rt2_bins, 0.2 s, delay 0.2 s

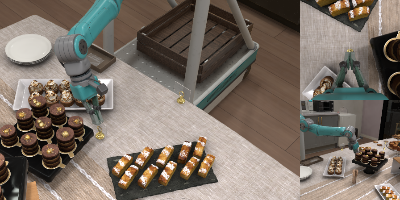R 1031 379 823, 4 42 -91, 100 -9 0, 1. Camera 1683 1045 1828, -57 -42 -70, -63 78 5

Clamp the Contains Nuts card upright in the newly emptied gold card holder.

0 128 127 127 128 128 128 213
